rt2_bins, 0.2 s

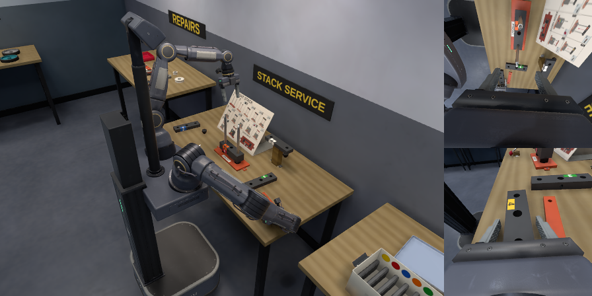R 374 -332 739, -3 91 -42, 100 3 0, 76. L 511 139 1137, 0 -26 -97, 100 0 0, 76. Base. Camera -383 -1133 1897, 45 68 -58, 84 -55 0

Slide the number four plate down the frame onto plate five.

0 128 129 126 128 128 128 79 128 128 128 128 128 128 79 128 128 128
